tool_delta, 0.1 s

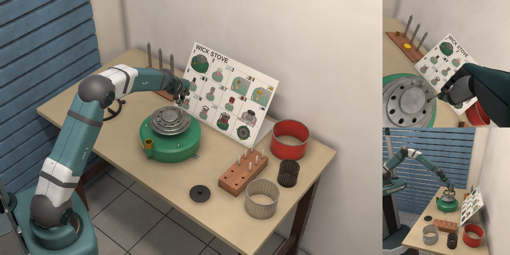R -39 1205 1371, 3 100 5, 52 -6 85, 0, tips 15 37 124, 16 54 126, 7 45 64. Base. Camera 1427, 0 70 71, 100 0 0

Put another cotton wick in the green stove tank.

R499498519500500500500t501508498i501492497m500500500
